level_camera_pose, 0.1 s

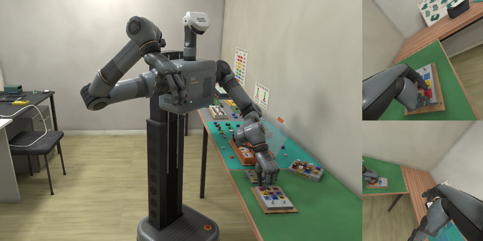R -34 210 806, 0 100 0, 74 0 -67, 96, tips 17 -13 122, 29 106 123, 6 107 125, -18 107 121. L 348 605 929, 0 100 -4, -41 4 91, 8, tips 16 -28 124, 25 -61 125, 6 -44 69, -13 -40 61. Base. Camera 644, 1 34 94, 100 -2 0
R491552452500600500574500433096t500500500i500500500m500500500r500500500 L587651482500600496459504591008t500500500i500500500m500500500r500500500 B500500500

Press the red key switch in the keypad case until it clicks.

L587651482500600497459502591011i500494500m500500505r500500504
